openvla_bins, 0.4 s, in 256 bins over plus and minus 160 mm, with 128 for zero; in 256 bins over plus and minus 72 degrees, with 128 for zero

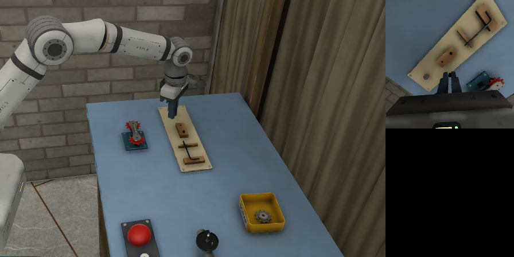R -65 -49 1413, -10 78 62, -39 54 -74, 7. Camera 910, 11 -78 -61

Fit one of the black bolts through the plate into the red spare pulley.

62 127 105 132 98 104 0
